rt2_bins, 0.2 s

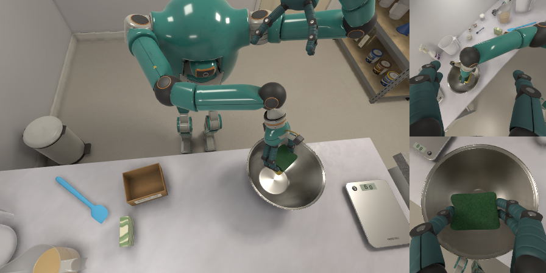R 593 210 1013, 43 30 -85, 57 -82 -1, 73, tips 0 -49 145, 12 40 147, -12 41 147. L 385 168 1290, 69 -40 -60, -67 -66 -33, 126, tips 0 75 145, 12 -74 147, -12 -74 147. Camera 815 -87 1638, -46 8 -88, 11 99 3

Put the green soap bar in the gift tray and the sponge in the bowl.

0 136 133 99 128 128 128 139 128 128 128 128 128 128 128 128 128 128 128 128 128 128 128 0 128 128 128 128 128 128 128 128 128
